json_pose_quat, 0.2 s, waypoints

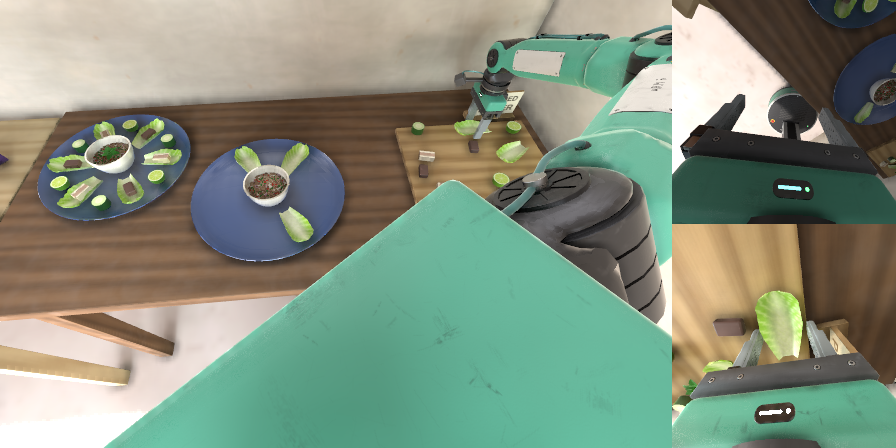R 395 -827 37, 0 -1 -100, 81 -58 1, 65. L 609 202 351, 0 0 -100, 0 -100 0, 110. Head -40 58. Camera 107 -47 642, 40 -34 -85, -64 -77 0
{"right": {"position": [0.395, -0.827, 0.037], "rotation": [0.004, 0.890, 0.456, 0.001], "gripper": 0.065}, "left": {"position": [0.609, 0.202, 0.351], "rotation": [0.001, -1.000, 0.000, 0.001], "gripper": 0.110}, "head": [-0.700, 1.011]}

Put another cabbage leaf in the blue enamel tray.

{"right": {"position": [0.394, -0.827, 0.036], "gripper": 0.062}, "left": {"rotation": [0.000, -1.000, 0.000, 0.001]}}
